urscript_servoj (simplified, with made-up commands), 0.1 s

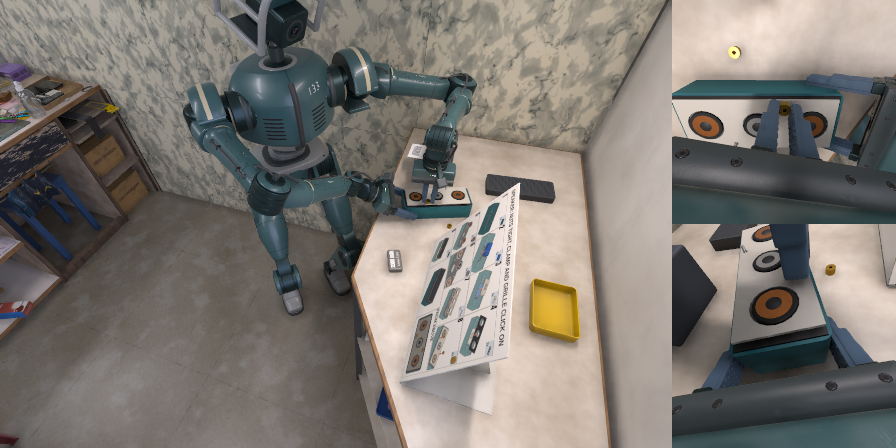R joints 81 -12 -121 97 0 -42 -80, 330 267 17, 36 80 -48, 91 -41 0, 80. L joints 59 69 -61 122 81 -95 -167, 372 295 74, 0 0 -100, -61 -79 0, 12. Torso joints 339. Base. Camera 987 -227 830, -63 23 -74, 40 91 -6
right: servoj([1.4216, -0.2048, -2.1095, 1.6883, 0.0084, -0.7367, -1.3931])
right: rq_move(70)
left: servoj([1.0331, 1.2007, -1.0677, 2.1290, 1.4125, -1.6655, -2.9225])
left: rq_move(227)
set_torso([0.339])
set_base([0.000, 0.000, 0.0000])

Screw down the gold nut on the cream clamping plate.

right: servoj([1.4137, -0.2001, -2.1083, 1.6891, -0.0096, -0.7377, -1.3895])
right: rq_move(93)
left: servoj([1.0268, 1.2030, -1.0609, 2.1308, 1.4134, -1.6612, -2.8137])
left: rq_move(235)
